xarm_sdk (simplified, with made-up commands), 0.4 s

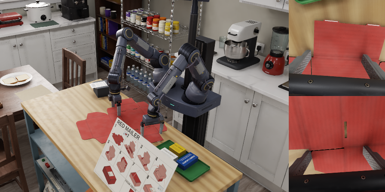R 498 -141 14, 0 3 -100, 30 95 3, 110. L 495 206 16, 6 0 -100, 95 -31 6, 108. Base. Camera 1496 1282 1075, -58 -66 -48, -76 65 2
right.set_servo_cartesian([498.1, -140.8, 14.2, 178.1, -0.4, 162.7])
right.set_gripper_position(850)
left.set_servo_cartesian([494.6, 206.4, 16.0, 176.7, -1.3, 72.1])
left.set_gripper_position(837)
base.move(0.0, 0.0, 0.0)

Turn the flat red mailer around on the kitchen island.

right.set_servo_cartesian([522.8, -135.9, 11.1, 177.0, 0.1, 176.2])
left.set_servo_cartesian([438.4, 193.0, 10.7, 177.0, 0.0, 85.9])
left.set_gripper_position(850)
base.move(0.0, 0.1, 0.0)
